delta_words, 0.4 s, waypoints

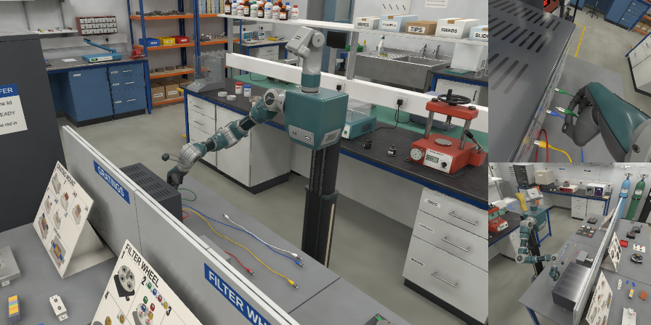R -317 841 1472, -16 94 -31, -53 18 83, 1, tips 17 35 106, 19 55 108, 7 46 63, -11 43 55, -22 42 50. Base. Camera 946, 0 42 91, 100 -1 0

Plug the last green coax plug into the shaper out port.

R left 8 near 6 tipaway 2 cw 2 tipright 3 close 1t501512493i502488492m500500500r501500500l501500500 B500500500
